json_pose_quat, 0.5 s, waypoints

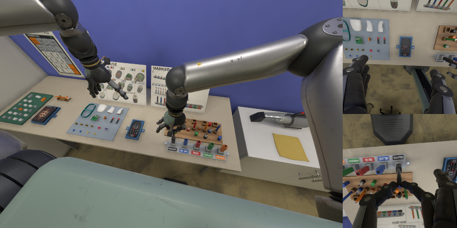R 395 62 199, 0 2 -100, -4 100 2, 7, tips 0 -14 145, 23 78 145, 0 10 147, -23 86 142. L 447 378 329, 0 0 -100, 0 -100 0, 126, tips 0 76 145, 23 -74 147, 0 -74 147, -23 -74 147. Base. Camera 126 18 710, 57 12 -81, 21 -98 0
{"right": {"position": [0.395, 0.062, 0.199], "rotation": [0.001, 0.020, -1.000, -0.012], "gripper": 0.007, "thumb": [0.000, -0.014, 0.145], "index": [0.023, 0.078, 0.145], "middle": [0.000, 0.010, 0.147], "ring": [-0.023, 0.086, 0.142]}, "left": {"position": [0.447, 0.378, 0.329], "rotation": [0.002, -1.000, 0.000, -0.001], "gripper": 0.126, "thumb": [0.000, 0.076, 0.145], "index": [0.023, -0.074, 0.147], "middle": [0.000, -0.074, 0.147], "ring": [-0.023, -0.074, 0.147]}, "base": [0.000, 0.000, 0.000]}

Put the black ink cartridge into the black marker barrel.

{"right": {"position": [0.394, 0.062, 0.190], "gripper": 0.000, "thumb": [0.000, -0.006, 0.142], "middle": [0.000, -0.002, 0.141], "ring": [-0.023, 0.088, 0.140]}, "left": {"rotation": [0.000, -1.000, 0.000, 0.001]}}
